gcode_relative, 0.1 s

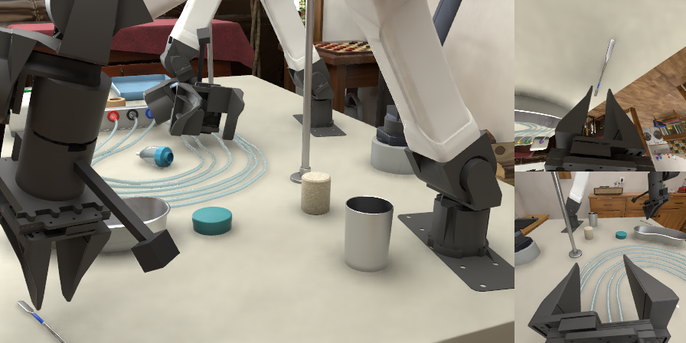R 297 -100 101, -17 97 -16, 96 20 18, 75. L 504 392 40, 32 -20 -93, 80 58 15, 26. Camera 401 846 303, -17 -93 -33, -98 18 0

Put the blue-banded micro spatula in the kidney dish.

T2 G91 G1 X0.8 Y-0.1 Z0.1 A0.0 B-0.2 C-0.2 S25.6
